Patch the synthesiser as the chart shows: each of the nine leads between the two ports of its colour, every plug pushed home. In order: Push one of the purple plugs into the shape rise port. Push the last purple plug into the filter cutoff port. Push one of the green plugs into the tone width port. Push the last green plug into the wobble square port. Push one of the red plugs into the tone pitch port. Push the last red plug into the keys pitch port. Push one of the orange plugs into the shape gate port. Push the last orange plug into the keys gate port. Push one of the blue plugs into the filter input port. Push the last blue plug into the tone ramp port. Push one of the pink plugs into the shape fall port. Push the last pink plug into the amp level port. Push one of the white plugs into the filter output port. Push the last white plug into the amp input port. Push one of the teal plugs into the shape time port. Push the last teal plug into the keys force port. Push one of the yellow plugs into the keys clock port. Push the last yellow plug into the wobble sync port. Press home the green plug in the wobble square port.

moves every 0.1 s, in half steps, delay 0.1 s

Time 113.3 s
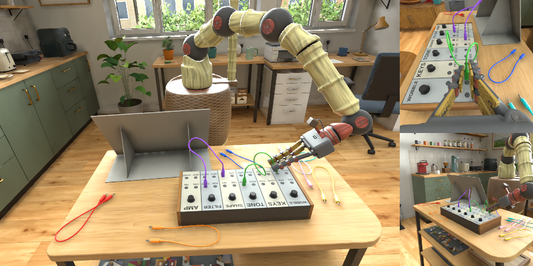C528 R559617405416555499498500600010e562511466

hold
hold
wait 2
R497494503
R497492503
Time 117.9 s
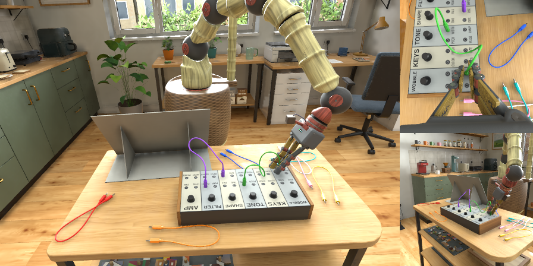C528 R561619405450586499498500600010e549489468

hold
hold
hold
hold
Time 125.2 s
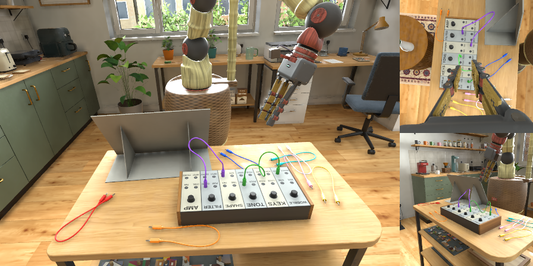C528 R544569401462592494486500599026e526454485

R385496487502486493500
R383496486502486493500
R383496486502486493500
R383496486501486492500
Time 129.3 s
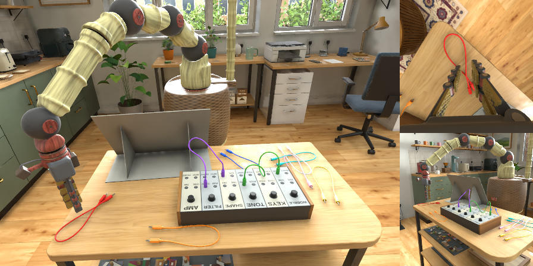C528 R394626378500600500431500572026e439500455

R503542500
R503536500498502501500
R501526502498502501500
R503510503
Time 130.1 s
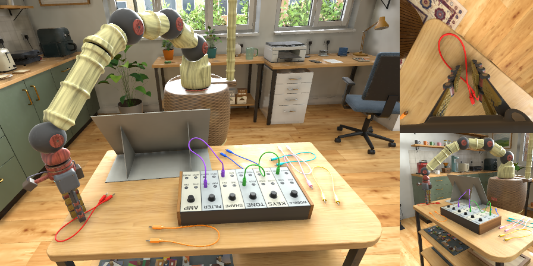C528 R394636378500600499433500575026e439506453

R501502504500500500490
hold
R504502505500500500479
hold
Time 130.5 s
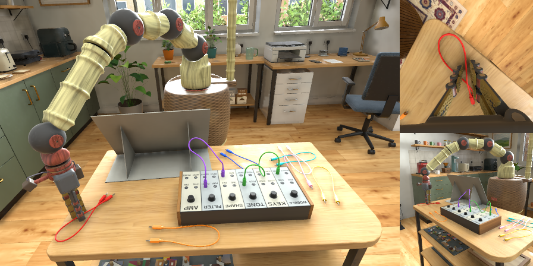C528 R394636378500600500434500575018e438507453

hold
hold
hold
hold
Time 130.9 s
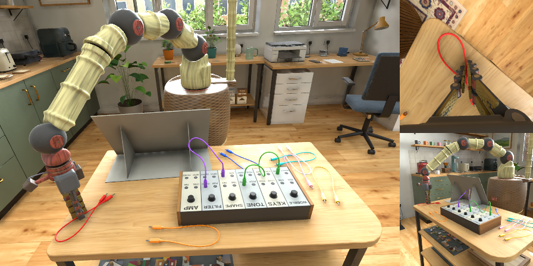C528 R394636378500600500434500575003e439507453

R501482502
R501464502
R503442500500502500500
R505430503500504500500
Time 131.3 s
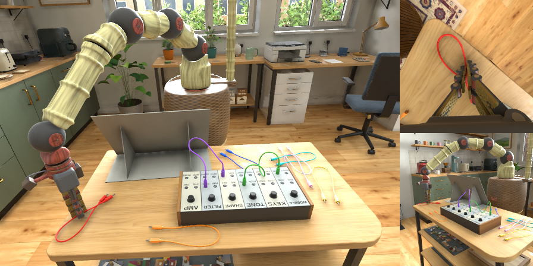C528 R394634378500600500434500575002e439505453

R511426501500508500500
R518430500500516500500
R533446496502532499500
R547466494502546499500
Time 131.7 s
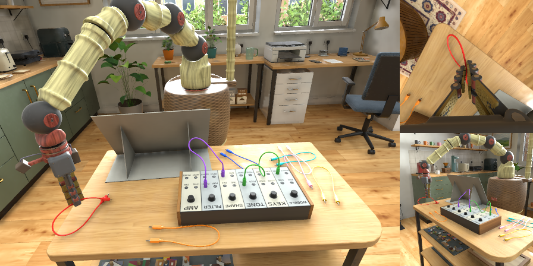C528 R396620378500600499439501579002e441495456

R556496492500554500500
R556518492500556500500
R551538496502548499500
R539548496500538500500
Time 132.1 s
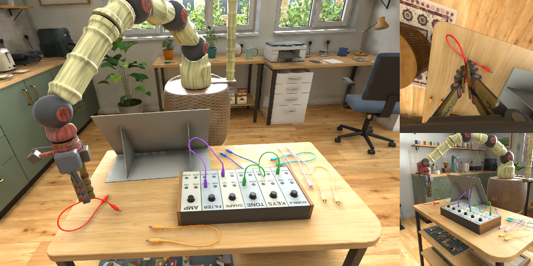C528 R407618376500600500471500596002e447491455

R523546499500522500500
R510534502
R503516503
hold
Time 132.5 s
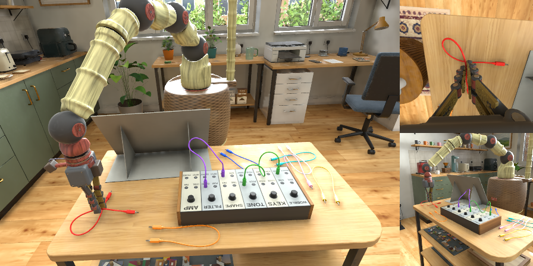C528 R412628375500600500489500599002e448497452

R501494502
hold
R501496502498502501534
R501496502
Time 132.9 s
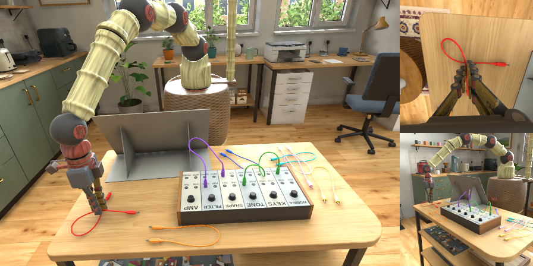C528 R412629375500600500489500599002e448497452

R501496502500500500500
hold
hold
hold
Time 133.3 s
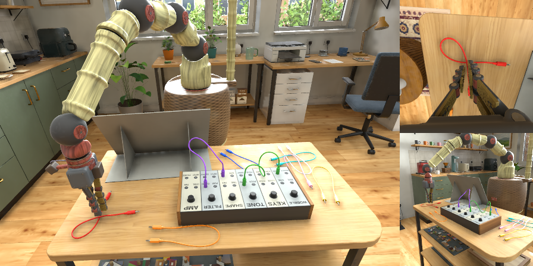C528 R412629375500600500490500599010e448497452

hold
hold
hold
hold
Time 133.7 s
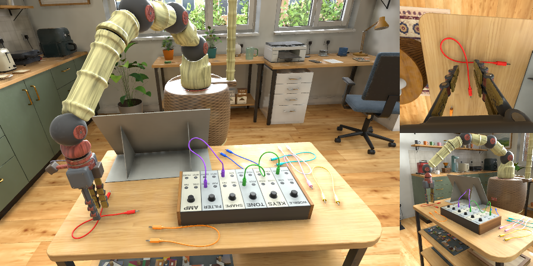C528 R412629375500600500490500599036e448497452

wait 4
R517492504500500500490
R534486506
R557476509
R576468512
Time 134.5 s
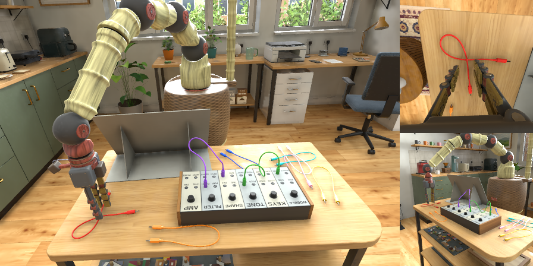C528 R415628375500600500490500599036e450495452

R580458511
R574454511500500500500
R557462509
R539472506
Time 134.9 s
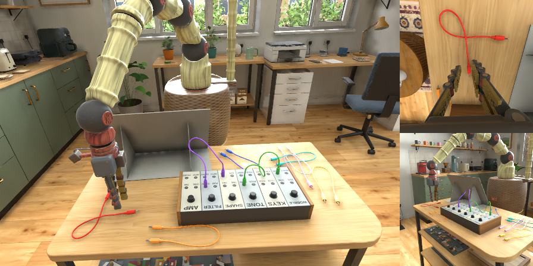C528 R430621377499600499490501599026e459485455

R518486503
R507494502
hold
hold
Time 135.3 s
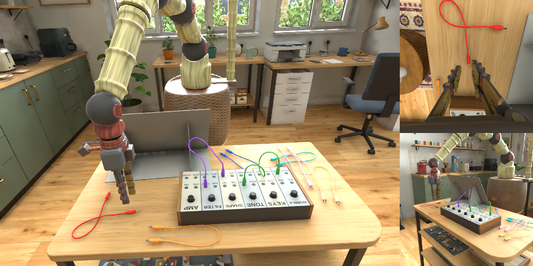C528 R436618378500600499490501599026e462482456

hold
hold
R500508503500498500500
R493522504500496500500
R487542506500494500500
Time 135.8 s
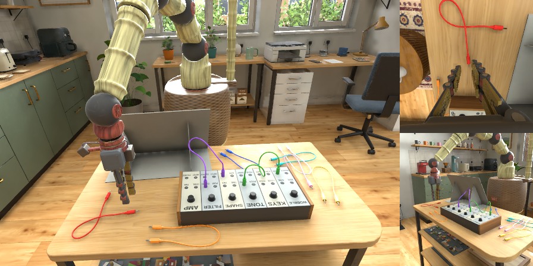C528 R435618378500600500489501599026e462482456

R484554506500492500500
R488558508
R493550504498496501500
R498538504
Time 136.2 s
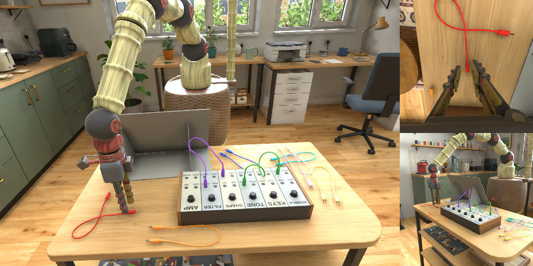C528 R432630378500600500485500599026e459490453

R500528503
R500512503
hold
hold
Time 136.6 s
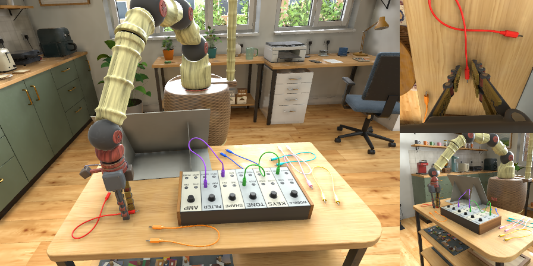C528 R432636378500600500484500599026e458494451

hold
R501502502500500500490
R501502502500500500490
R501502502500500500490
hold
R501502504500500500490
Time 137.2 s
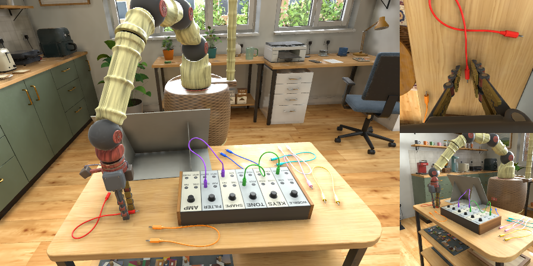C528 R432636378500600499484501599022e458494451

R502500506500500500491
hold
hold
hold
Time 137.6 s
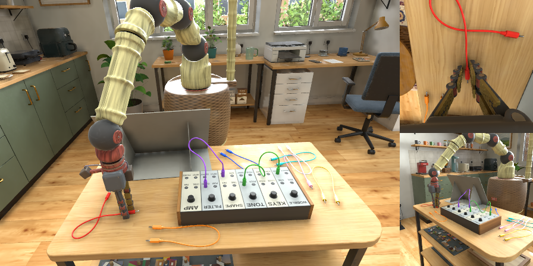C528 R432636378500600499483501599016e458494451

hold
hold
R503498503502500499496
R503498503502500499504
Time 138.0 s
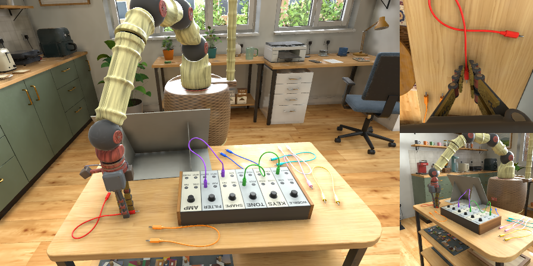C528 R432636378500600499483501599010e458494451

R503498503500500500500
hold
hold
hold
